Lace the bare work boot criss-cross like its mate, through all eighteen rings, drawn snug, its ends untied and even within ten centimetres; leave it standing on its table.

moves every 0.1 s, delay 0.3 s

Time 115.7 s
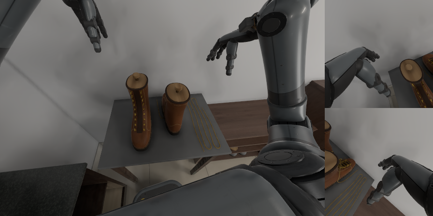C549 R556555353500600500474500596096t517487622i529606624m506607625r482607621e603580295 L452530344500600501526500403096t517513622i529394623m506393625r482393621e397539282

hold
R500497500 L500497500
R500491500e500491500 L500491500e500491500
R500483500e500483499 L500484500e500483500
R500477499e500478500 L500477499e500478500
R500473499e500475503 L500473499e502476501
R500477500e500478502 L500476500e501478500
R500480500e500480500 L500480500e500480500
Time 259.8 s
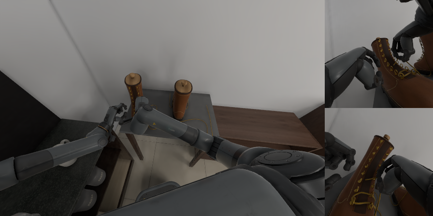C549 R469626362494582557504443582000t517540608i524549609m506545565r487542558e559614290 L444630356555548568505579439003t518468607i525440609m506456575r487460567e379576250

hold
hold
R500501500500500501500 L500500500498500498500
R499502500500499502500 L500500500496499495500
R498503500500498503500 L500500500493499492500
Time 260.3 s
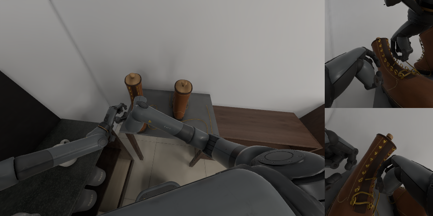C549 R468626362501584554504446584000t517540608i524549609m506545565r487542558e554614292 L444630356555548568505579439003t518468607i525440609m506456575r487460567e379576249

R498503500500498503500 L500501500489499489500
R497503500 L499501500488498488500
R497503499 L499501500487498487500
R496502499 L499502500487498487500e498493502
R496502499500500501500 L499501500487498487500
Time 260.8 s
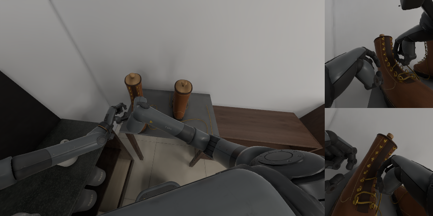C549 R467628362496584554504447584000t517540608i524549609m506545565r487542558e555614291 L444630356561549562517569430003t518468607i525440609m506456575r487460567e378575249

R496502499 L500501500487498487500
R496503498500499501500 L500501500487498487500
R495504498500498502500 L500501500487498487500
R494505498499498502500 L499502500487499487500
R494505498499499502500 L499502500487499486500
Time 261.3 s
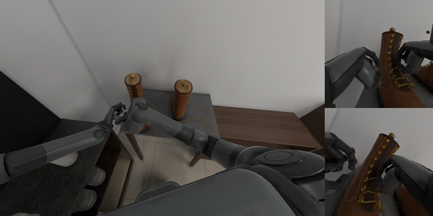C549 R465629361495584554505447584000t517540608i524549609m506545565r487542558e554614291 L444631356571546553534543417003t518468607i525440609m506456575r487460567e377572249

R494504498500499502500 L499502500487498487500
R495503498500498502500 L499502500487498487500
R497503498500499502500 L500502500487498487500
R499502499 L500502500488499488500
R499501500500499501500 L500501500490499490500
